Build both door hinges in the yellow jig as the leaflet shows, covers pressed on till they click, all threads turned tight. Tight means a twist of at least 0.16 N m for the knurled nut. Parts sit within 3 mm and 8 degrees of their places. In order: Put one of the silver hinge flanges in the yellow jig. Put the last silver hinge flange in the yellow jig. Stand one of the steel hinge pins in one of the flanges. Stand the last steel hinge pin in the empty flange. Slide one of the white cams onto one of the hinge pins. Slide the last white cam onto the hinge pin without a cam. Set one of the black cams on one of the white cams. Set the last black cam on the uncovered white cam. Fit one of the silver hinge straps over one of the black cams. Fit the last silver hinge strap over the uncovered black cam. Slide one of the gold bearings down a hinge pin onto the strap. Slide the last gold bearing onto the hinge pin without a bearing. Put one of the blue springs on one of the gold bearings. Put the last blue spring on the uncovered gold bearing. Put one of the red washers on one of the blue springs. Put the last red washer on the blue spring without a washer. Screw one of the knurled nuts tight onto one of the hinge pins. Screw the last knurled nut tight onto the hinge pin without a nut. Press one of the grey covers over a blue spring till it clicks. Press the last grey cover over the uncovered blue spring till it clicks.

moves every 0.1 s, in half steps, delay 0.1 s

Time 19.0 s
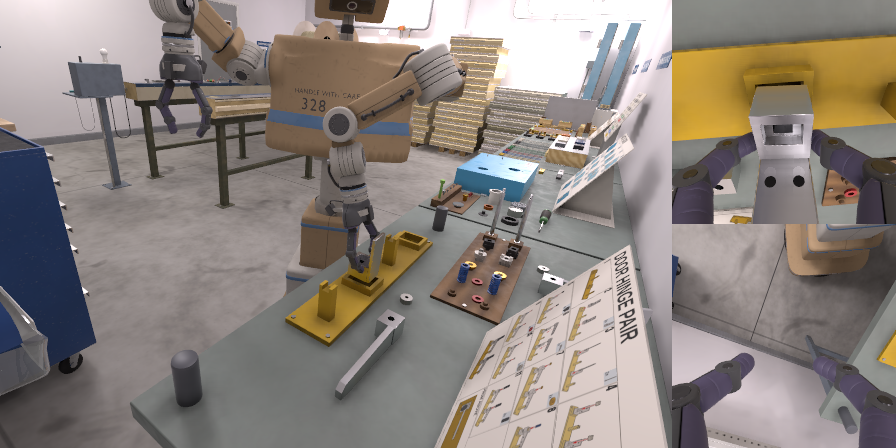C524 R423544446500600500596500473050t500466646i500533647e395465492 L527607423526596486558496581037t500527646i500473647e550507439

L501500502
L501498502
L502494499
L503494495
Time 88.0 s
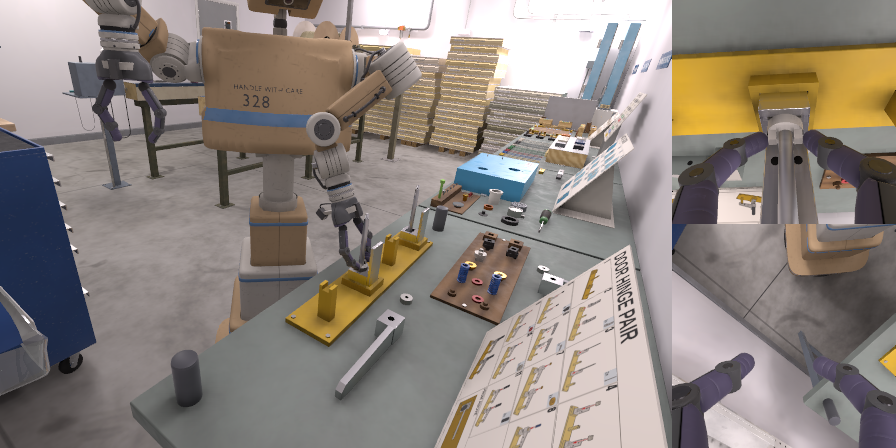C524 R407544423500600500600500506050t500467646i500533647e365465458 L524607425535590475558500582030t500525646i500478646e534507458

hold
L501496504
L498486507
L493472511
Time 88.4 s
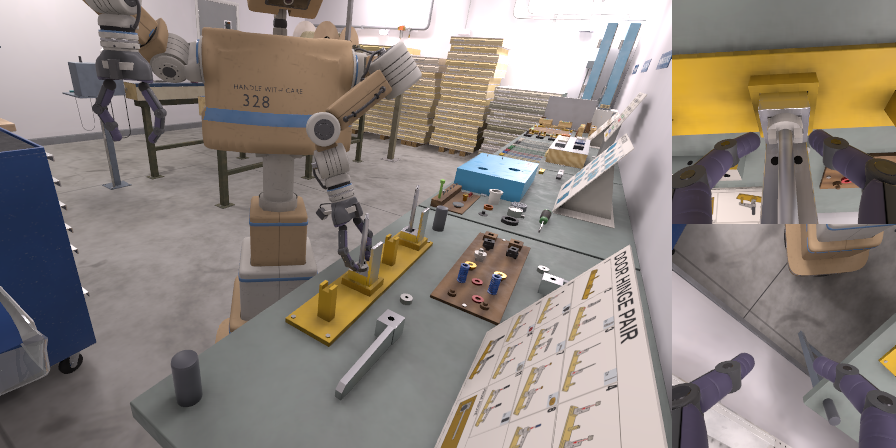C524 R407544423500600500600500506050t500467646i500533647e365465458 L524607425535590475558500582041t500529646i500472646e534507458

L489454512
L488440510
L494424506
L499412504e499424517
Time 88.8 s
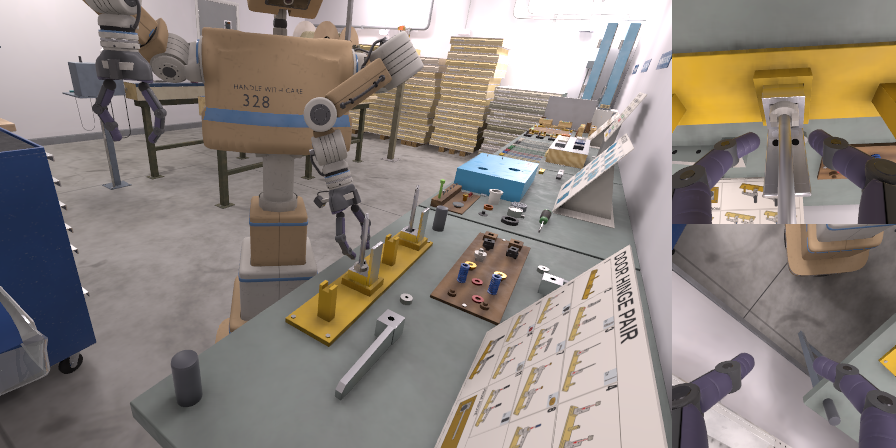C524 R407544423500600500600500506050t500467646i500533647e365465458 L522599426535590474558501581041t500529646i500472646e534501459

L505410503e501416523
L509416501e502428525
L517428501e508436525
L525442500e514450523
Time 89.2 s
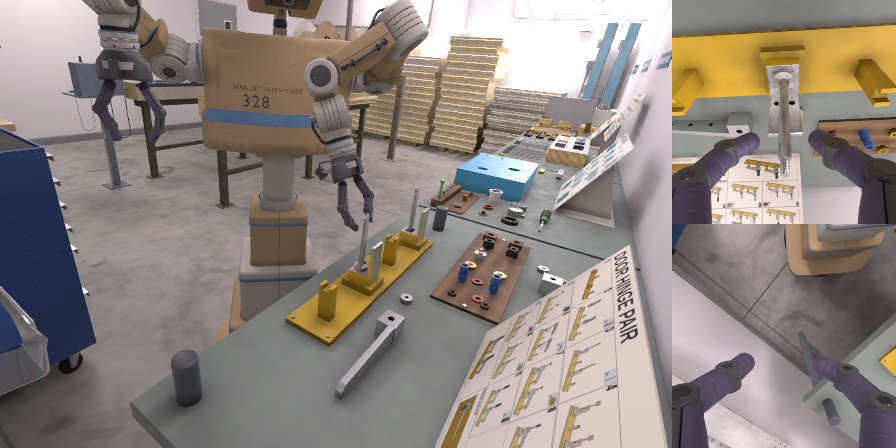C524 R407544423500600500600500506050t500467646i500533647e365465458 L522581427535590474558501581041t500529646i500472646e535485463

L535456497
L543470497
L554484498
L563494495
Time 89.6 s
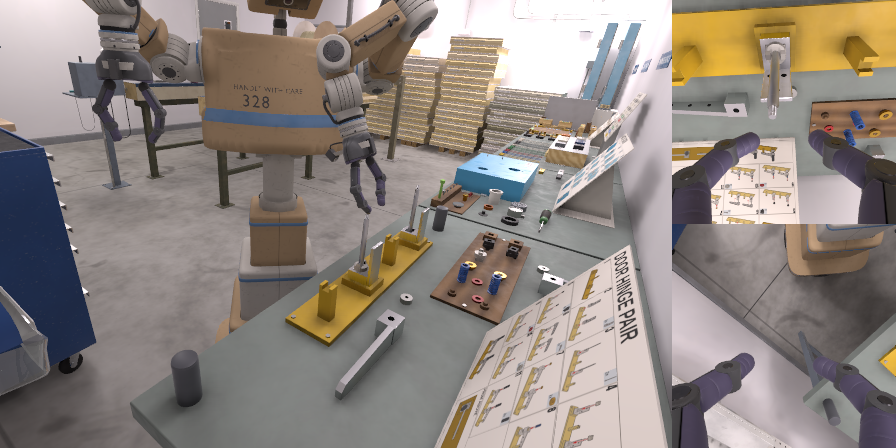C524 R407545423500600500600500506050t500467646i500533647e365465458 L529572426535590474558500581041t500529646i500472646e540477467

L575508493
L587522491501498502500
L598536490
L608546489500500500500e587554508
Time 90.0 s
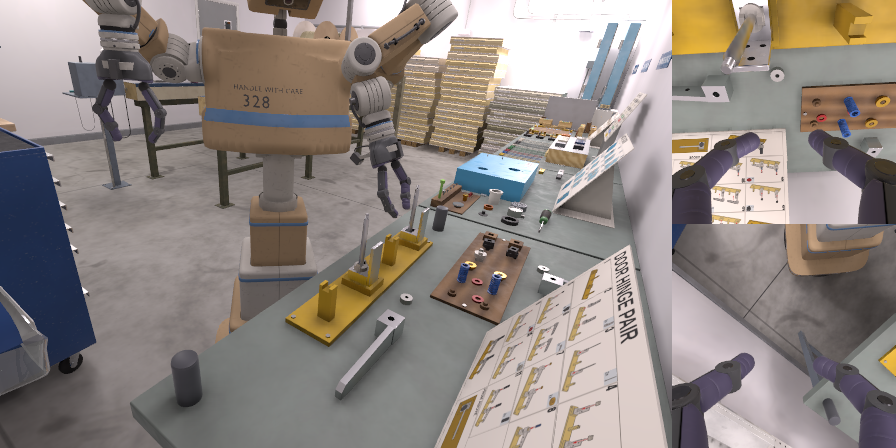C524 R407544423500600500600500506050t500467646i500533647e365465458 L543573424535590475558500582041t500529646i500472646e552478469

L604554492e585568509
L592556494e573570512
L572556494e553568508
L551552496e537564505
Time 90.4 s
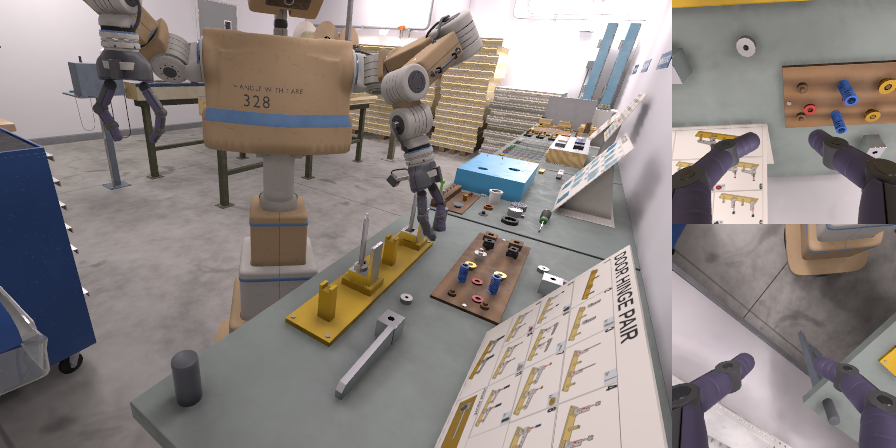C524 R407544423500600500600500506050t500467646i500533647e365465458 L565585421535591476557500582041t500529646i500472646e569490471

L529546497
L513538500
L503518501
hold
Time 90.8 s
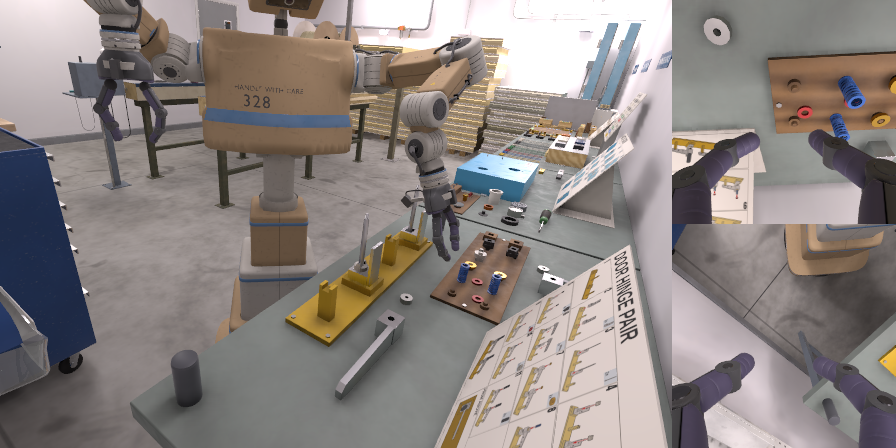C524 R407544423500600500600500506050t500467646i500533647e365465458 L572595420535591476557500582041t500529646i500472646e574500472

hold
hold
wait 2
L496498501
hold
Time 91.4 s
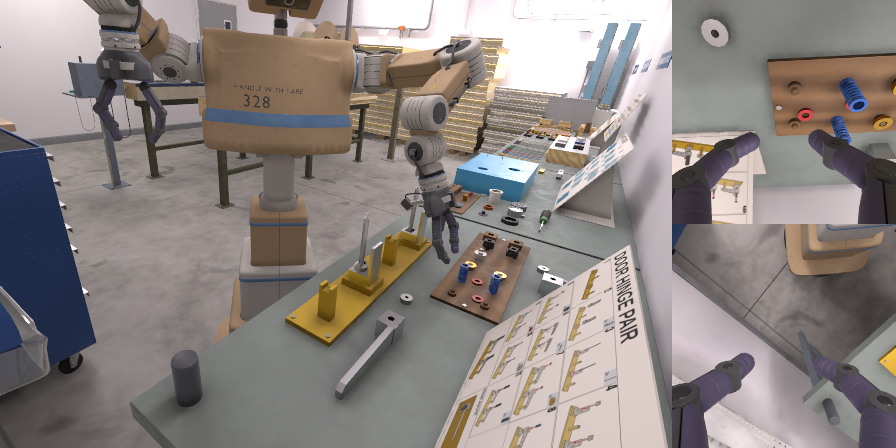C524 R407544423500600500600500506050t500467646i500533647e365465458 L572596420535590475558500582041t500529646i500472646e574501472

hold
hold
B498502503
B492510511
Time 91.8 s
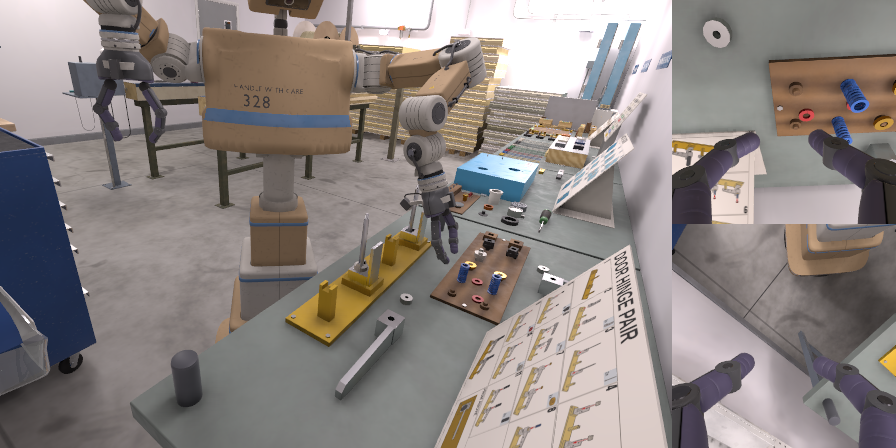C524 R408545423500600500600500507050t500467646i500533647e366465458 L572596420535590475557500582041t500529646i500472646e574501473

B483520523
B475529534
B470534541
B469536543
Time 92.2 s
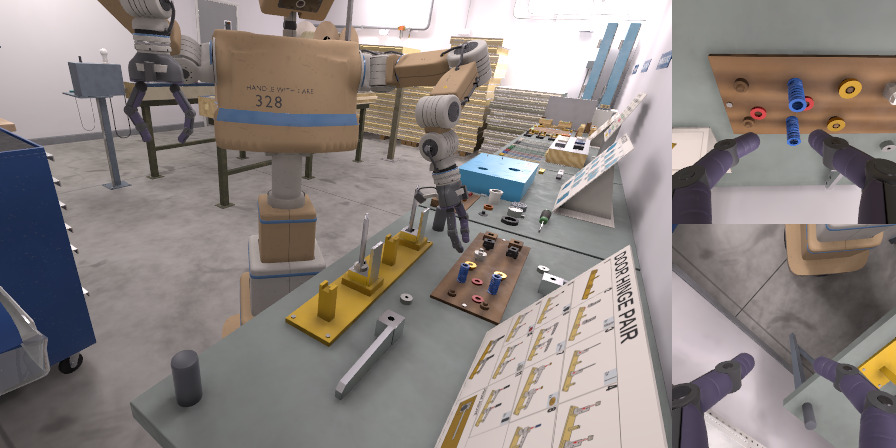C524 R423544429500600500599500514050t500466646i500533647e376465460 L587596438537590478551500586041t500529646i500472646e584501487

B471534541
B476528533
B485518521
hold
